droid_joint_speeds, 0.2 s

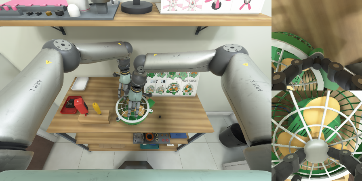R joints 93 14 -105 94 -67 5 -9, 493 19 122, -4 15 -99, -100 0 4, 32, tips 0 -26 144, 23 78 145, 0 24 146, -23 78 145. L joints 97 3 -121 57 -69 30 -62, 614 57 120, -14 -6 -99, 88 -46 -10, 8, tips 0 15 143, 23 -78 145, 0 -11 146, -23 -78 145. Torso joints 774. Base. Head 0 50. Camera 133 0 696, 64 0 -77, 0 -100 0

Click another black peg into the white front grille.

[0.00, 0.00, 0.00, 0.01, 0.00, 0.00, 0.01, 0.86, 0.000, 0.000, 0.000, 0.000, 0.000, 0.000, 0.000, 0.000, 0.000, 0.000, 0.000, 0.000, 0.09, 0.01, 0.07, 0.11, -0.07, 0.00, 0.06, 1.00, 0.000, 0.000, 0.000, 0.000, 0.000, 0.000, 0.000, 0.000, 0.000, 0.000, 0.000, 0.000, 0.000, 0.000, 0.000, 0.00, 0.00, 0.00]
